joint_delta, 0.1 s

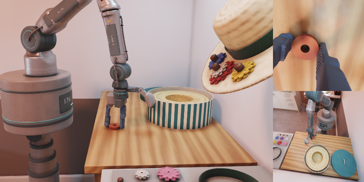R joints 13 49 120 -2 11 80, 463 -100 13, 0 -1 -100, 100 -1 0, 53. Torso joints 218. Base. Camera 734 -1193 467, -17 95 -25, 98 18 1

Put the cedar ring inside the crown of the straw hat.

R499466511504523497489 B500500500
